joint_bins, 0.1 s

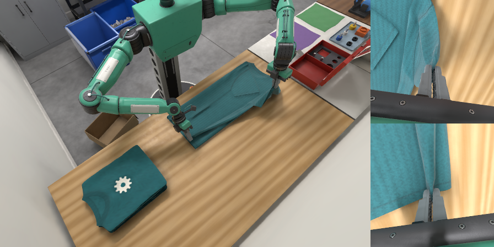R joints 87 57 -104 118 -130 60 -22, 603 -251 854, 53 6 -85, 84 9 53, 4. L joints 105 43 -104 91 96 -82 -38, 666 253 988, 11 1 -99, 99 10 11, 4. Torso joints 583. Base. Camera 1074 -506 1900, -46 23 -86, 55 83 -7

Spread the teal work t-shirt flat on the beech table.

128 128 128 128 128 128 128 12 129 131 127 135 126 129 132 11 128 128 128 128
